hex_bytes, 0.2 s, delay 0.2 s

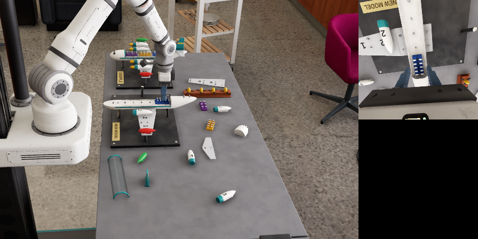R -20 943 1603, 0 100 0, -6 0 100, 44. Base. Camera 1073, 3 55 83, 100 -5 0

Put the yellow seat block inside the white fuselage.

64B81D7C08007FFBF59A8800800800
